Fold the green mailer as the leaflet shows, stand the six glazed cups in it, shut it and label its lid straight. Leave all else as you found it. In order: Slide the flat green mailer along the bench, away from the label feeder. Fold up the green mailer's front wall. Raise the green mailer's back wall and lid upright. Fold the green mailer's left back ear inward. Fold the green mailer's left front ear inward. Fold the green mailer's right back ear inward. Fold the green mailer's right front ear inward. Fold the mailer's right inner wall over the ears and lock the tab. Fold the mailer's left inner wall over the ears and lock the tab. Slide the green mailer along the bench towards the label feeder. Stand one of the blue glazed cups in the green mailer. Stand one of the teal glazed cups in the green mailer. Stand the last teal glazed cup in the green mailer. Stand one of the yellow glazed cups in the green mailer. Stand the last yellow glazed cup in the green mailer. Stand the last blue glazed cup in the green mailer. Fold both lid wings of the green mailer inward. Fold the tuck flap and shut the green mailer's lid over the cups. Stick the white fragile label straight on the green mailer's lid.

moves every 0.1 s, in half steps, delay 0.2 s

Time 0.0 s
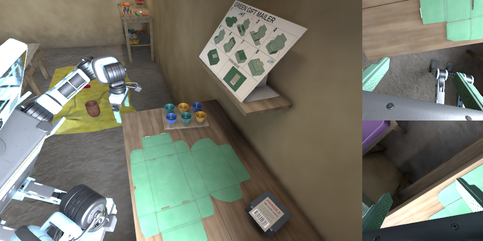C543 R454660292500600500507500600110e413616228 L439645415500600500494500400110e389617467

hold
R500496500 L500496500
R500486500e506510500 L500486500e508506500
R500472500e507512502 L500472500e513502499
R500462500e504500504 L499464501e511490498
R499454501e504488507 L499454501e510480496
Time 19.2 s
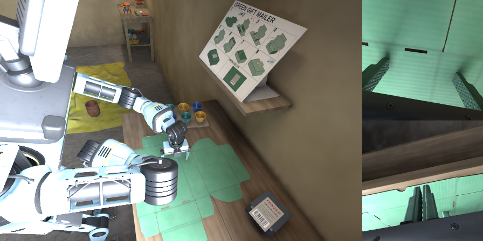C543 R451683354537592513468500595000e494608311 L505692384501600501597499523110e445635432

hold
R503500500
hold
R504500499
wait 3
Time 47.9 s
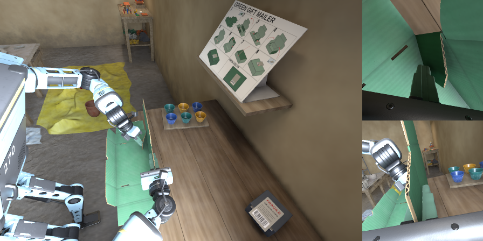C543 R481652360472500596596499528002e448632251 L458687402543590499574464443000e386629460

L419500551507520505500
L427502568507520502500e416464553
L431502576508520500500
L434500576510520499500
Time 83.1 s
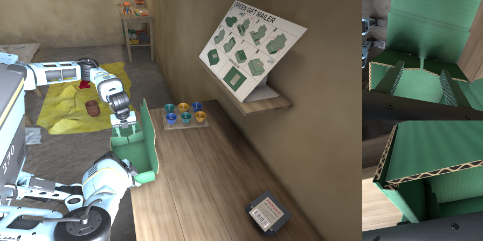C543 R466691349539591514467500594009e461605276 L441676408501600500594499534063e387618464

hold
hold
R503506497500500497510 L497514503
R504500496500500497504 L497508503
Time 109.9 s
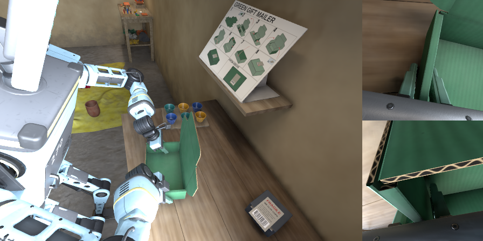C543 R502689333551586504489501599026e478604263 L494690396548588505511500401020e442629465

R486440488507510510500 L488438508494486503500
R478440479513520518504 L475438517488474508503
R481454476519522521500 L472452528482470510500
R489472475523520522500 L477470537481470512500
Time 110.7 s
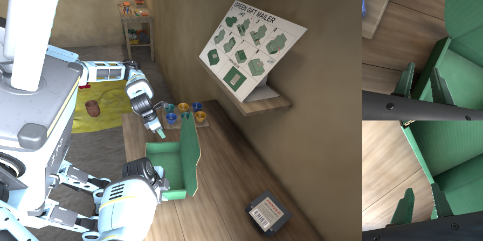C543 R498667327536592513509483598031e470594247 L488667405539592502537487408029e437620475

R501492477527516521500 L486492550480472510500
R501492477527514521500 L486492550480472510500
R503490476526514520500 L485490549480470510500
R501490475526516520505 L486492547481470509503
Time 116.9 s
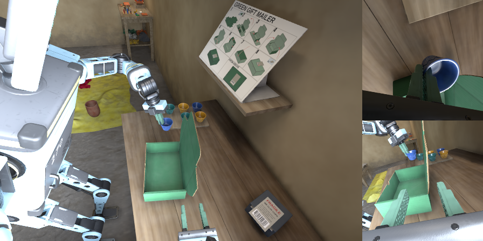C543 R520655312488514598599500512050e459618236 L486663416529595490590469468003e424617486

L523502396497514500500
L524502398500512500500
L523502396500512500500
L523502396499514499500
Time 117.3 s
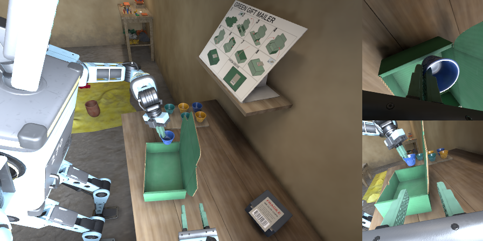C543 R520655312488514598599500512050e459618235 L489663397527595487586469459003e439622472

L523502399499514499500
L524500398499512499500
L523502396500512500500
L521508401500514500500
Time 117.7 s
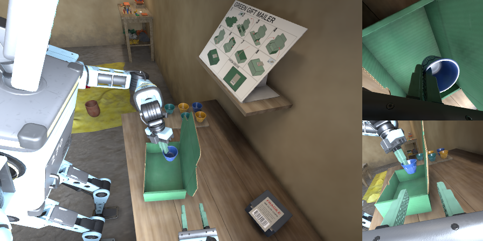C543 R520655312488514598599500512050e459618235 L494664372526595484581469450003e452624454

L519528419499510499500
L516548443499506499500
L510538472
hold
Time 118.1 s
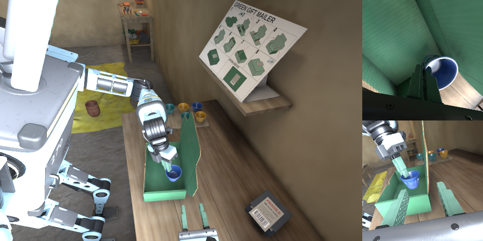C543 R520655312488514598599500512050e459618235 L498667354525595482577470444003e460625436

hold
hold
L503542500
L506580500
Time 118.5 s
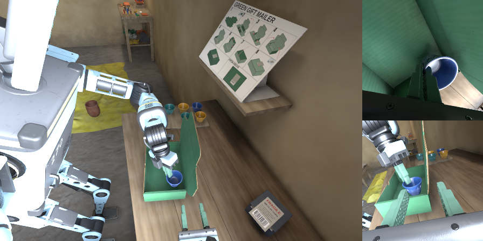C543 R520655312488514598599500512050e459618235 L500671350525595482576469443003e460627432

L503572500
L501536501500500500511
L499516501
hold
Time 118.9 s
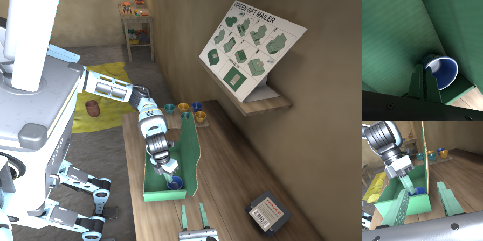C543 R520655312488514598599500512050e459618235 L501684350525595482576469443006e458632432

hold
L500496500
L497476503
L497452505
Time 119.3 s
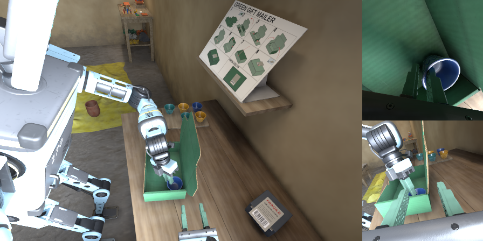C543 R520655312488514598599500512050e459618235 L500685350525595482576470443014e457633432

L503424506500500500503
L505412512499500501505
L496438544500494500500
L483476583500490500500
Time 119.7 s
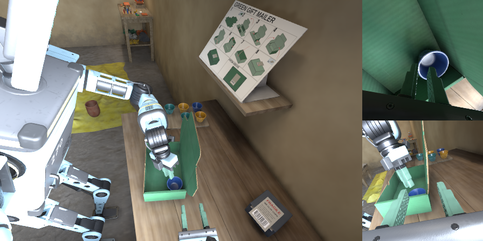C543 R520655312488514598599500512050e459618235 L500673351525595482576469443019e459629433

L476494602500488500500
L474494603500486500505
L473496599501486501500
L475496601501488501503
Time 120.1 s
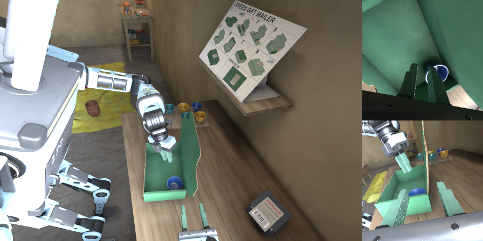C543 R520655312488514598599500512050e459618235 L497667366526595483580469448019e456625447

L475494601500488500500
L473494602500488500500
L475496601501488501500
L476496599501486501504
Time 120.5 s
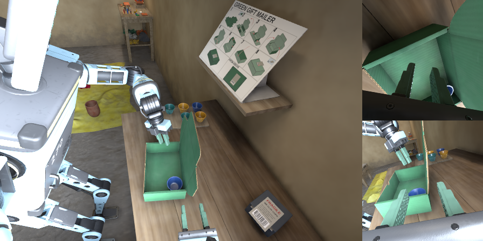C543 R520655312488514598599500512050e459618235 L491666390528595486585469457027e445624465

L477496601500486500500
L480498601500486500500
L483500601501486501500
L487502603501486501500
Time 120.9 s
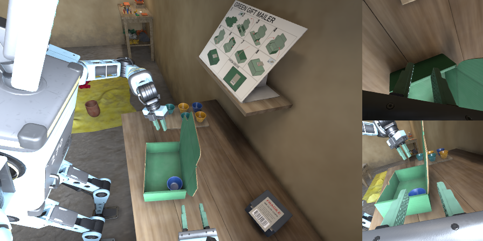C543 R520655312488514598599500512050e459618235 L486665412529595488589469466031e430620481

L490504603500486500500
L493506603500486500500
L493506603501484499500
L494506604500484500500
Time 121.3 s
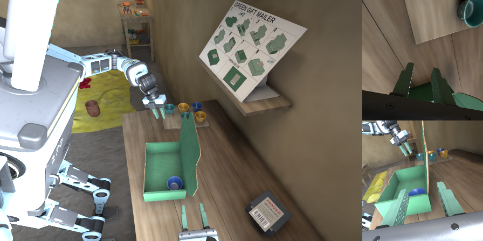C543 R520655312488514598599500512050e459618235 L483665434530595491592469475031e413615491

L494504604501486501500
L493506603501486501500
L493506603500484500500
L493504597500484500500
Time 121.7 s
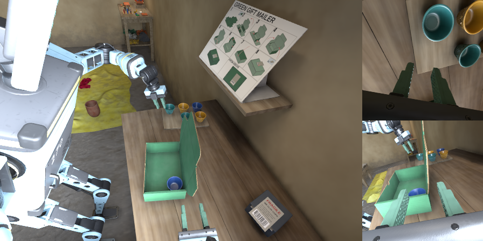C543 R520655312488514598599500512050e459618235 L482666454530595495594470484031e399609496

L495502561
L497502521
hold
hold
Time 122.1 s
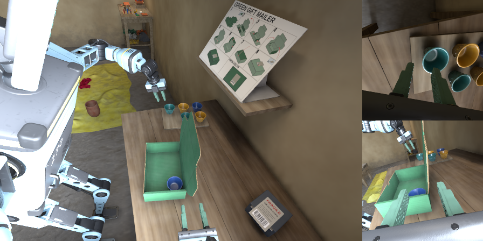C543 R520655312488514598599500512050e459618235 L481667473530595497595470494031e391605498

hold
hold
L514540495e519510497
L527578492500500500489
L529580493
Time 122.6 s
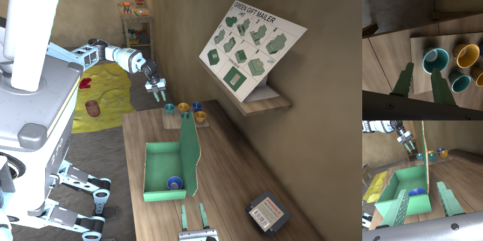C543 R520655312488514598599500512050e459618235 L481667473530595498595470493031e391605498

L520560498
L508530500
hold
L500500500
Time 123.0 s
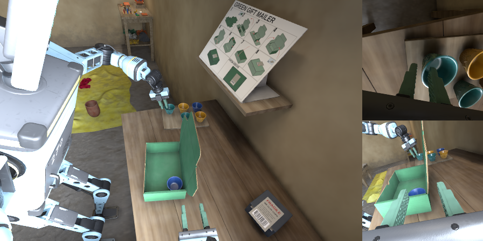C543 R520655312488514598599500512050e459618236 L486682472530595498595470493020e398611496

L500500500501498499480
hold
L500500500500500500500
hold
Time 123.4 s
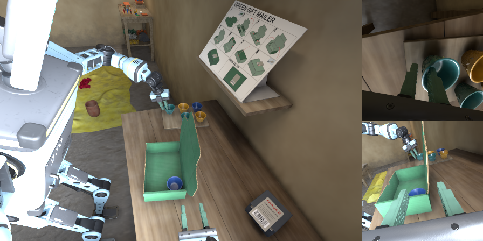C543 R520655312488514598599500512050e459618236 L486683472531595498595469494010e398612496

L500494500
L500456500
L500414497
L500410479500504500500
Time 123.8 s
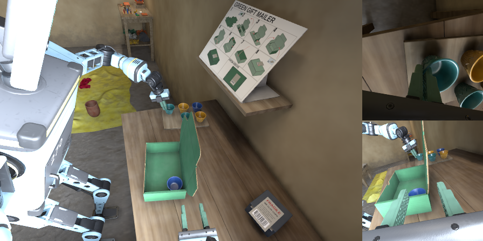C543 R520655312488514598599500512050e459618236 L486683472530595498595470494003e398611496

L498432456500508500500
L500462428500510500500
L500482404500514500500
L499494391500516500500e546516488
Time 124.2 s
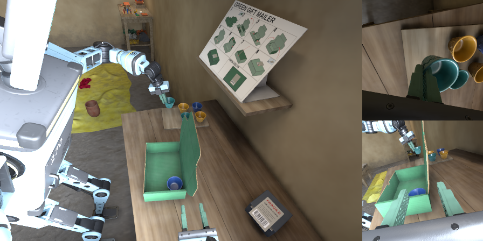C543 R520655312488514598599500512050e459618236 L486666468531595498595469491003e397608497

L499494391499516499500e550516484
L497494392499516499500e556520479
L496496391499516501500e562524474
L498496389499516501500e570526467
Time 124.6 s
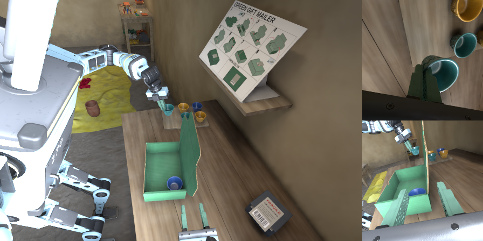C543 R520655312488514598599500512050e459618236 L486664446530595494593469481003e407611494

L502494388500518500500e574524460
L507498391500518500500
L514500393499518499500
L521502395499518499500
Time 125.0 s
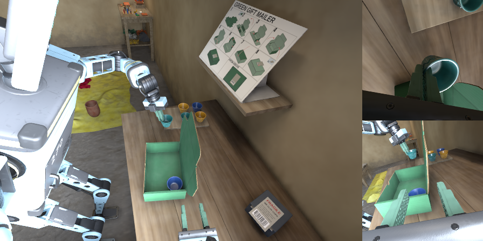C543 R520655312488514598599500512050e459618236 L485663422529595490590469469003e421616487

L527502395500518500500
L530502395499518501500
L528502394497518500500
L527504395499518499500
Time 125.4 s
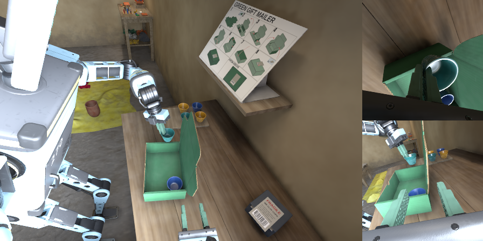C543 R520655312488514598599500512050e459618236 L489663402528595487586469459003e438621473

L527508398499518499500
L524528416500514500500
L519548440500510500500
L510538469
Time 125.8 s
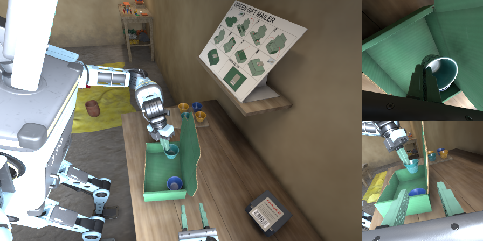C543 R520655312488514598599500512050e459618236 L496664376525595482579469447003e451624456

L502514490
hold
hold
L501542501
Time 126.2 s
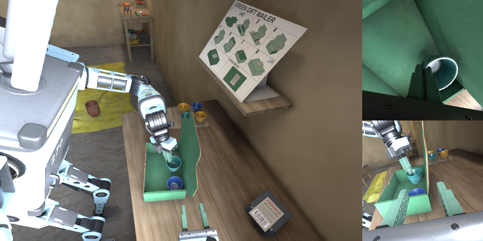C543 R520655312488514598599500512050e459618236 L498671368525595482576469443003e454627448

L503580500
L501572501
L500538500499500499511
L500516500
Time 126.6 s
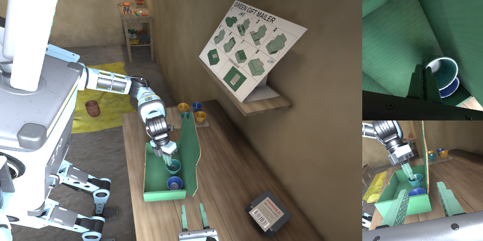C543 R520655312488514598599500512050e459618236 L498677368524595482576470443003e452631448

hold
hold
L499496501
L497476503
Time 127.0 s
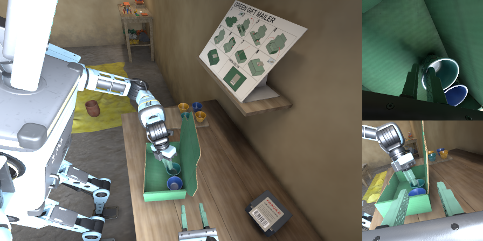C543 R520655312488514598599500512050e459618236 L499685368525595481576469443014e451633448

L496452504
L501426504500500500503
L505414512501500501506
L495438548501496501500
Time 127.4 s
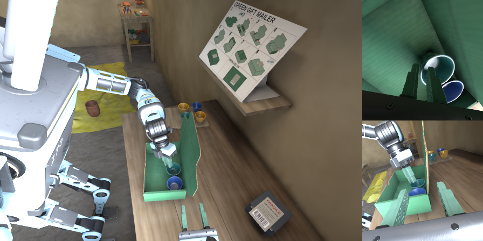C543 R520655312488514598599500512050e459618236 L498681368525595481576469443014e452631449

L477472585500490500504
L467492604500488500500
L469492606500488500503
L470494605501488501500
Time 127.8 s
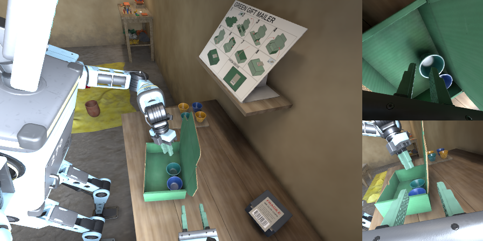C543 R520655312488514598599500512050e459618236 L496667378525595482578469446024e450625457

L470494602501488501504
L473492602500488500500
L482492602500486500500e427470565
L499496600501484501500
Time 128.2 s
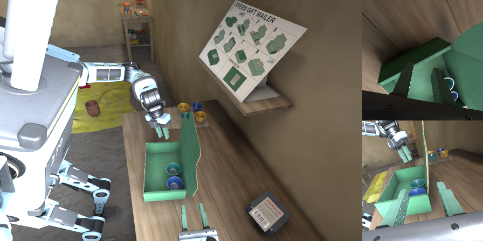C543 R520655312488514598599500512050e459618236 L490665401527595485583469453031e436622475

L520498597501484501500
L540500596500482500500
L553500592500478500500
L557504591500476500500
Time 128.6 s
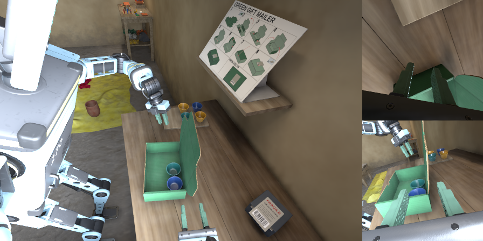C543 R520655312488514598599500512050e459618236 L489664422528595488588469463031e422616486

L556508589501474499500
L553512589501468499500
L549516582500466500500
L530512551500478500500
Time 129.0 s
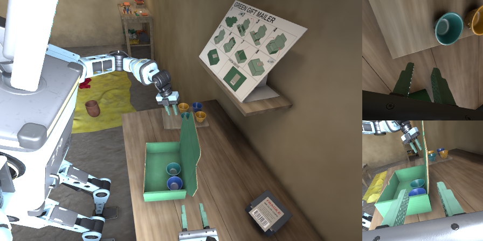C543 R520655312488514598599500512050e459618236 L501665442530595493593469479031e419615488

L510504518
hold
hold
hold
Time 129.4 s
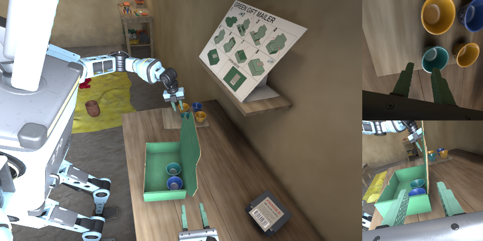C543 R520655312488514598599500512050e459618236 L508667454531595497595469494031e420616488

hold
L513540499
L523578498500500500489
L524582497
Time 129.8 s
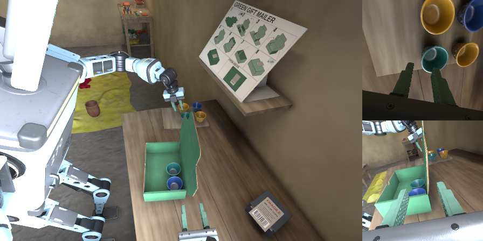C543 R520655312488514598599500512050e459618236 L508668454531595498595469494031e421616488

L518558500
L510530499
L501510499
L500500500
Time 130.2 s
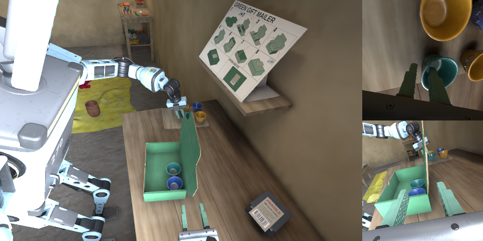C543 R520655312488514598599500512050e459618236 L512682454531595498595469494020e424622484

L499500501500500500480
hold
hold
hold
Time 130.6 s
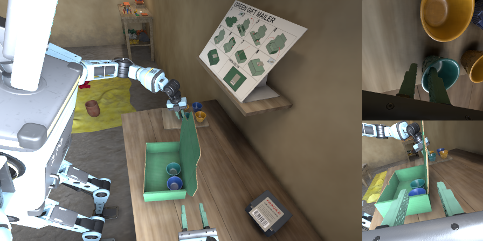C543 R520655312488514598599500512050e459618236 L512683454531595498595469493013e424622483

L500494500e504490502
L500456500
L500416497
L488410487500506500500
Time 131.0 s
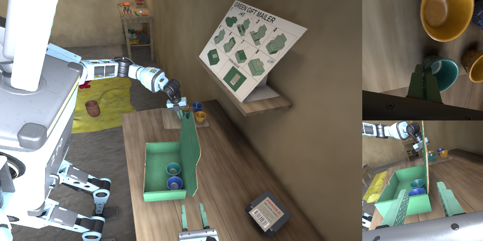C543 R520655312488514598599500512050e459618236 L512682454531595498595469494003e424622484

L472428472501512501500
L452454449500520500500
L439474431500528500500
L432488421500528500500
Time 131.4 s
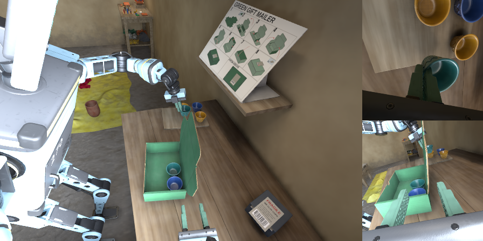C543 R520655312488514598599500512050e459618236 L510666451531595497595469489003e423615486

L437494414500526500500
L441498410499522501500
L447500408499522501500
L460502407500520500500
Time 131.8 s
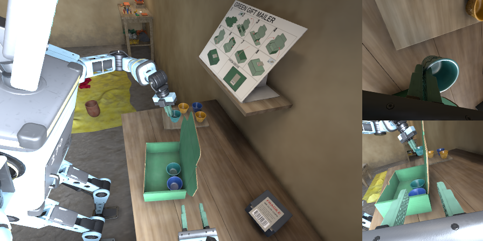C543 R520655312488514598599500512050e459618236 L494662432530595491590469469003e420615488

L478502404500520500500e550510469
L501504402499520501500e565514453
L521504401499520501500e573518440
L532506401500518500500
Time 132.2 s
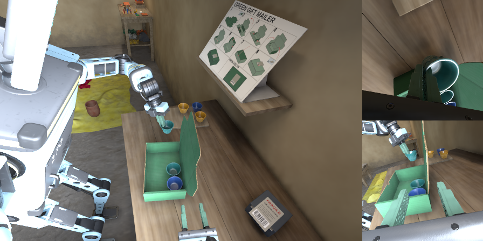C543 R520655312488514598599500512050e459618236 L487663411528595486584469456003e427617484

L535508404500518500500
L528528421499514499500
L522548443499508499500
L512538471
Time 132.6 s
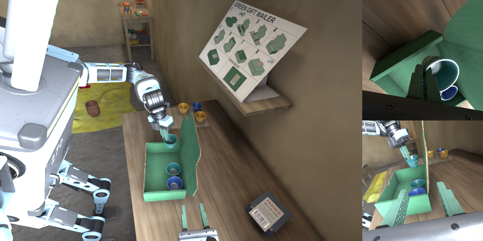C543 R520655312488514598599500512050e459618236 L494665391525595483578470445003e442621469

L503514492
hold
hold
hold
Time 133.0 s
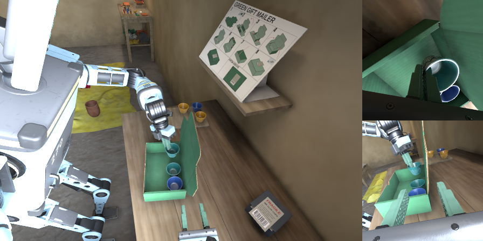C543 R520655312488514598599500512050e459618236 L496671385525595482576469443003e446625463

hold
L503544506
L502582509
L501574507
L501540501500500500511
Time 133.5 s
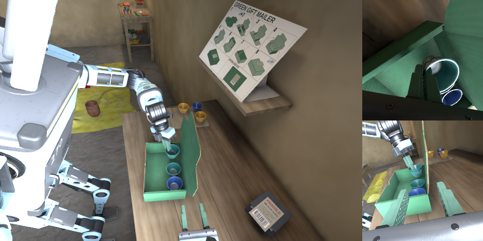C543 R520655312488514598599500512050e459618236 L496677386524595482576470443003e445627463

L500516500
hold
hold
L499496501
